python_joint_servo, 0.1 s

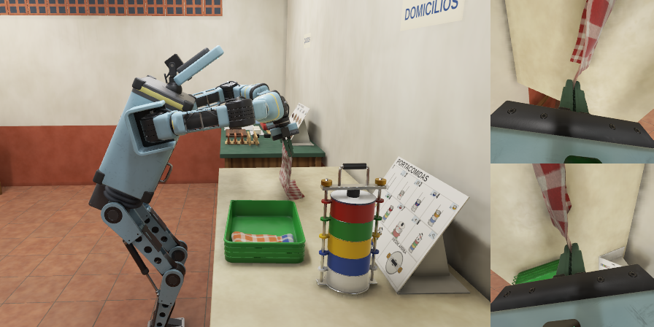R joints 128 25 -97 88 82 -90 -25, 598 -148 209, 27 -18 -95, 96 -3 28, 2. L joints 133 22 -103 84 89 -82 -29, 610 117 216, 29 9 -95, -96 3 -29, 2. Torso joints 413. Base. Camera 269 -1713 580, 8 96 -25, 100 -9 0
right.servo_j([2.239, 0.442, -1.699, 1.533, 1.434, -1.574, -0.437])
right.gripper.move(0.002)
left.servo_j([2.315, 0.381, -1.794, 1.466, 1.545, -1.426, -0.507])
left.gripper.move(0.002)
torso.move(0.413)
base.move(0.000, 0.000, 0.000)

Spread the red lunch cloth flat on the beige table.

right.servo_j([2.218, 0.467, -1.709, 1.614, 1.406, -1.560, -0.375])
right.gripper.move(0.000)
left.servo_j([2.306, 0.408, -1.811, 1.556, 1.511, -1.402, -0.438])
left.gripper.move(0.000)
